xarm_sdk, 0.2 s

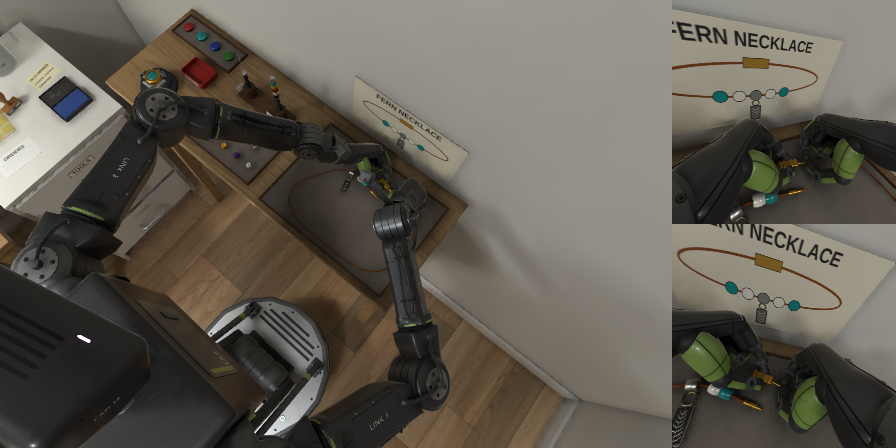R 606 -56 902, 7 34 -94, 98 -20 0, 0, tips 17 38 106, 19 52 108, 7 45 62, -10 43 56, -22 42 51. L 611 -18 917, -10 -71 -70, -99 12 1, 1, tips 15 -35 124, 16 -57 125, 7 -45 63, -10 -43 56, -22 -42 51. Base. Camera 244 -186 1795, 23 20 -95, 65 -76 -1
right.set_servo_cartesian([605.6, -56.2, 902.2, 179.9, -20.5, 78.4])
right.set_gripper_position(0)
right.move_thumb(16.6, 37.9, 106.4)
right.move_index(19.4, 51.8, 108.3)
right.move_middle(6.6, 45.4, 62.3)
right.move_ring(-9.9, 43.1, 55.7)
right.move_little(-21.8, 42.1, 50.8)
left.set_servo_cartesian([610.7, -17.7, 917.3, 179.1, -45.5, -96.5])
left.set_gripper_position(6)
left.move_thumb(15.4, -35.4, 123.9)
left.move_index(16.2, -56.8, 125.3)
left.move_middle(6.7, -45.3, 62.7)
left.move_ring(-10.0, -42.9, 56.2)
left.move_little(-22.1, -41.9, 50.7)
base.move(0.0, 0.0, 0.0)

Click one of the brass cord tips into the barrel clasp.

right.set_servo_cartesian([605.6, -51.9, 903.0, 179.9, -20.5, 78.3])
right.move_thumb(19.6, 49.0, 99.4)
right.move_index(21.9, 39.8, 100.3)
right.move_middle(6.6, 45.4, 62.2)
right.move_ring(-10.0, 43.3, 55.4)
right.move_little(-21.4, 42.1, 50.9)
left.set_servo_cartesian([610.1, -18.9, 917.1, 179.1, -45.5, -96.5])
left.set_gripper_position(0)
left.move_thumb(18.6, -56.4, 115.9)
left.move_index(19.8, -36.0, 116.6)
left.move_middle(6.7, -44.4, 63.2)
left.move_ring(-10.1, -43.2, 56.1)
left.move_little(-21.8, -41.9, 50.6)
